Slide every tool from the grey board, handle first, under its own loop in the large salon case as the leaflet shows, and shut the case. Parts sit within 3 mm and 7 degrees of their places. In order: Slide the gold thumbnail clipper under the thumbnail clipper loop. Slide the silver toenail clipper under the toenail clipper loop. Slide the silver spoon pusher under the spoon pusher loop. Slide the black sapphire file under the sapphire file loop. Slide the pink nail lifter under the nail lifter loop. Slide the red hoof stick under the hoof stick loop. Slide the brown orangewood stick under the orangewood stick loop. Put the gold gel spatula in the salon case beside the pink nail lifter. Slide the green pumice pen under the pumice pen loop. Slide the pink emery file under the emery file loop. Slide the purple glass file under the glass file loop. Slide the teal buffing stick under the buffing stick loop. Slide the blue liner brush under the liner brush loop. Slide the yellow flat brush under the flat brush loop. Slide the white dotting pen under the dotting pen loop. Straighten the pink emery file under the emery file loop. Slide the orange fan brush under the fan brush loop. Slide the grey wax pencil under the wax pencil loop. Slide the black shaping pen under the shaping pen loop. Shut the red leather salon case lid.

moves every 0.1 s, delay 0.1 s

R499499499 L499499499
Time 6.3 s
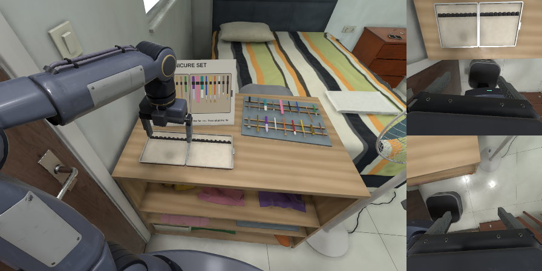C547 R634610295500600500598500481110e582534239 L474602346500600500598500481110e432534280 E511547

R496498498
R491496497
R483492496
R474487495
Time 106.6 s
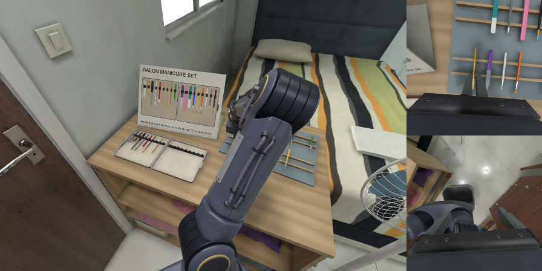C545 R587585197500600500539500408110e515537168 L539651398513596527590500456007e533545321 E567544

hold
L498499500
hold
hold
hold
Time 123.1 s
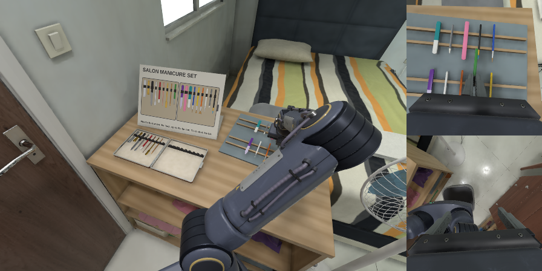C545 R587585197500600500539500408110e514537168 L579650394519590539589500455005e552552309 E567544

L444499496
L443499496
L443499495499499501500
L443499495
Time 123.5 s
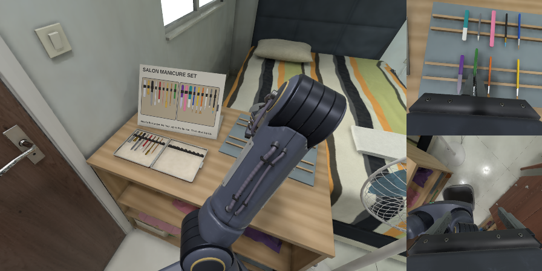C545 R587585197500600500539500408110e515537168 L556649392519590538590500456005e536543313 E567544

L442499495
L444499496e461490506
L444499496
L445500496499499501500
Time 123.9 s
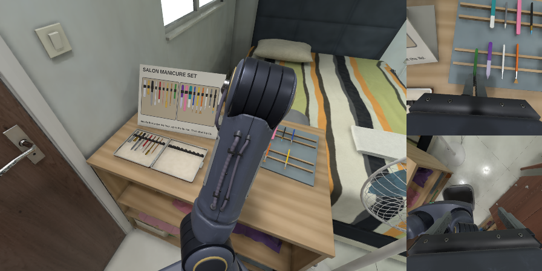C545 R587585197500600500539500408110e515537168 L532649390518591538590500456005e519538316 E567544

L443500495
L443500495
L443501495
L444501496
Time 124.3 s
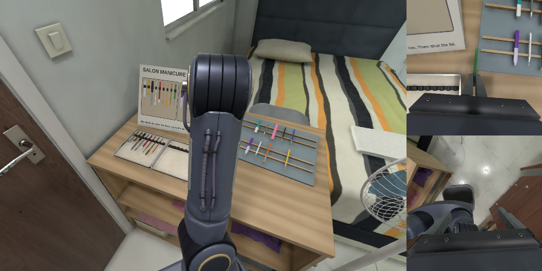C545 R587585197500600500539500408110e515537168 L510649388518591537590500457005e503536317 E567544

L445501496500499501500
L445501496
L443502496
L444502496499499500500
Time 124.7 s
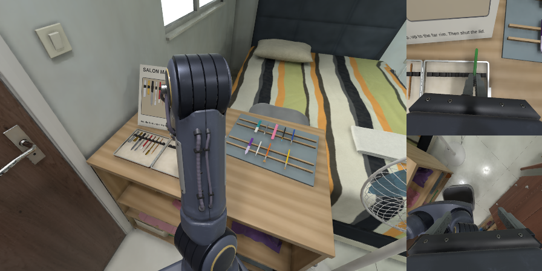C545 R587585197500600500539500408110e515537168 L487650387517591537591500458005e497537319 E567544

L443503496e507515530
L444503495e503519533
L445504495500500501500e497522534
L449505496
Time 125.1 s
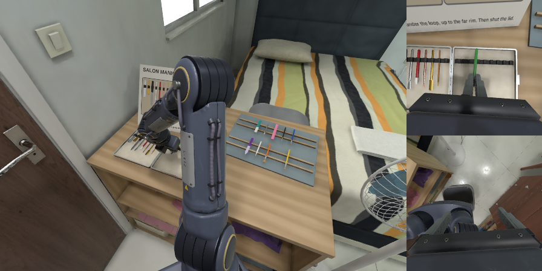C545 R587585197500600500539500408110e515537168 L464651385517592536591500459005e498542330 E567544

L454506496500499501500
L466507497
L478508498
L489510499
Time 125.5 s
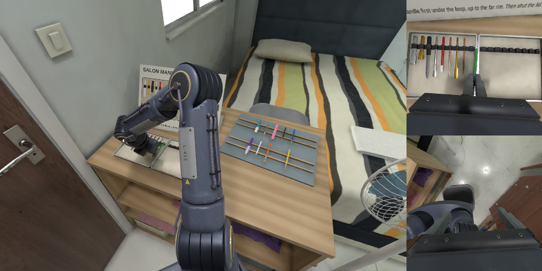C545 R587585197500600500539500408110e515537168 L446654384516592536591500459005e494551341 E567544

L496511499
L500507499
hold
hold
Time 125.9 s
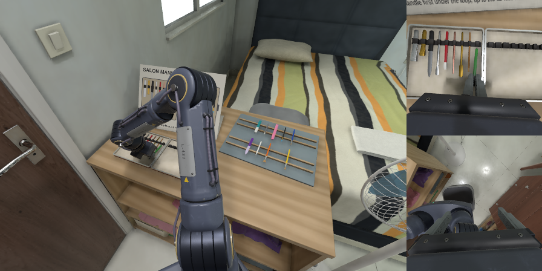C545 R587585197500600500539500408110e515537168 L443658383516592536591501459005e492555345 E567544

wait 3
L501499499
hold
L501500499
hold
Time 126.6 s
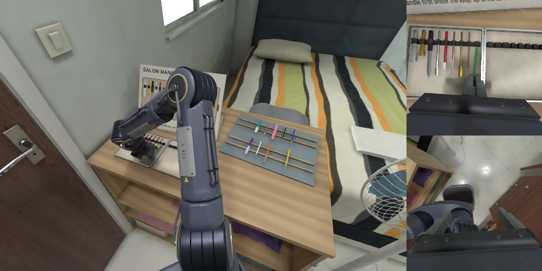C545 R587585197500600500539500408110e515537168 L443658383515592536591501459005e492555345 E567544

hold
L501501500500499500500
L501502501500498500500
hold
L501500502
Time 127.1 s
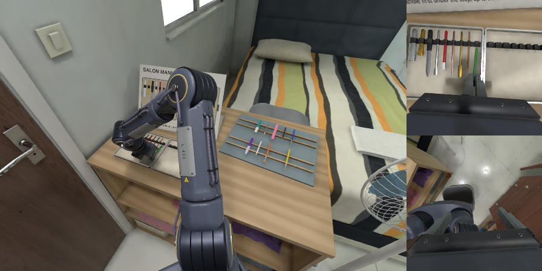C545 R587585197500600500539500408110e515537168 L443659384515592536592501460005e492555345 E567544

L502499503
L503499505
L504499508
L505499511
